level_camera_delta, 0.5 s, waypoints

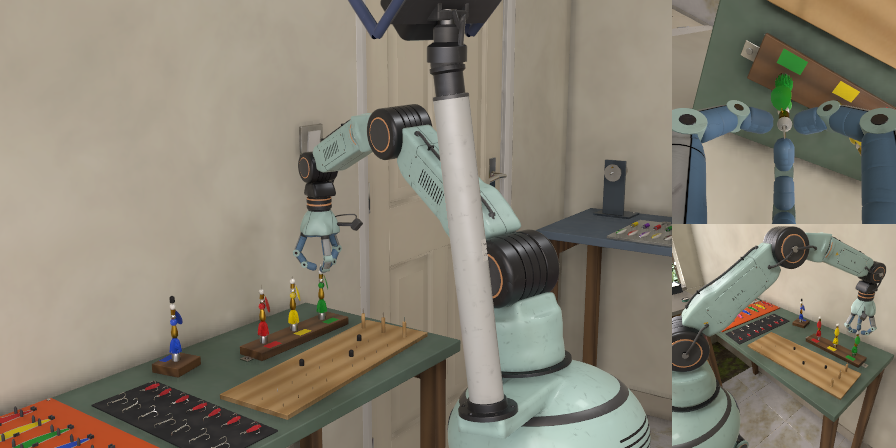R -49 538 1919, 0 100 -1, -67 -1 -75, 20, tips 0 -19 133, 15 9 132, -15 9 132. Base. Camera 679, -1 22 98, 100 2 0

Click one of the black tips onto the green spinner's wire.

R532489451500501500501t500500500i500500500m500500500 B499500500
